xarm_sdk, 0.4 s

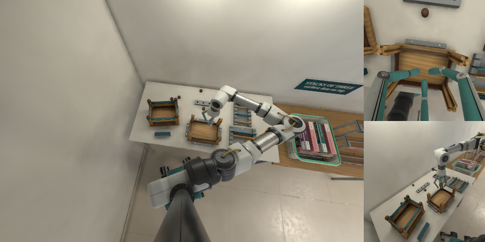R 340 -347 176, 0 4 -100, -78 -63 -2, 22, tips 0 -18 200, 15 9 200, -15 9 199. Base. Camera 32 -30 1134, 36 -13 -92, -34 -94 0
arm.set_servo_cartesian([340.1, -346.9, 176.3, -178.6, 1.9, -51.1])
arm.set_gripper_position(105)
arm.move_thumb(0.0, -17.6, 199.9)
arm.move_index(14.8, 8.5, 199.8)
arm.move_middle(-14.5, 8.8, 199.4)
base.move(0.0, 0.0, 0.0)

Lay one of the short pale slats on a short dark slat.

arm.set_servo_cartesian([310.4, -487.2, 178.8, -179.5, 1.2, -79.1])
arm.move_thumb(0.0, -17.3, 200.1)
arm.move_index(14.7, 8.6, 199.8)
arm.move_middle(-14.6, 9.0, 199.4)
base.move(-0.1, -0.1, 0.0)
